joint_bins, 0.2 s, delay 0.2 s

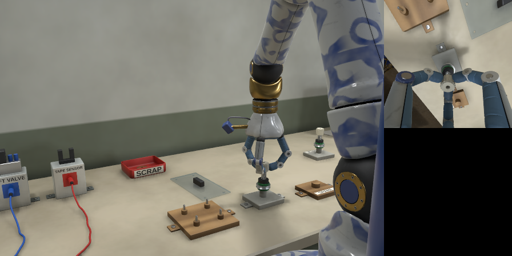R joints 7 18 -13 114 6 49 28, 443 -124 81, 0 0 -100, 63 -78 0, 20, tips 0 -18 132, 15 9 131, -16 10 131. Torso joints 499. Base. Camera -187 387 379, 87 -44 -23, -45 -89 -3

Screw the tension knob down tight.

115 130 112 128 135 129 208 10 128 128 128 128 128 128 128 128 128 128 128 128 128
